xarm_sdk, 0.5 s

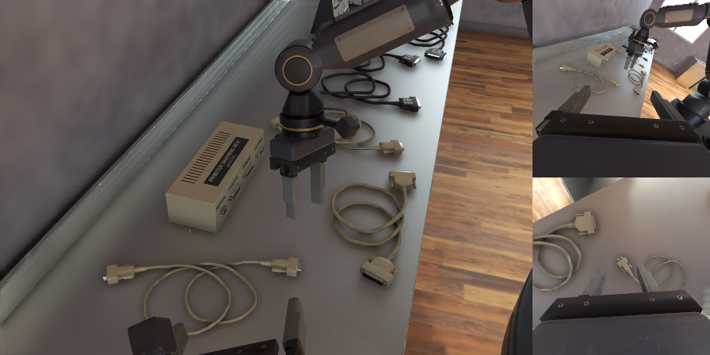R 508 -160 140, -15 23 -96, 37 92 16, 56. L 485 194 274, 20 -92 -34, -89 -31 33, 110. Camera 352 499 711, 25 -75 -61, -95 -33 1
right.set_servo_cartesian([507.6, -159.7, 140.4, 170.5, -13.0, 160.3])
right.set_gripper_position(434)
left.set_servo_cartesian([485.2, 193.9, 274.0, 136.2, -61.9, -30.5])
left.set_gripper_position(850)

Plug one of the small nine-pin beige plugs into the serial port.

right.set_servo_cartesian([532.5, -137.6, 79.2, 179.7, -5.4, 187.1])
left.set_servo_cartesian([485.0, 194.1, 274.1, 136.2, -62.0, -30.6])
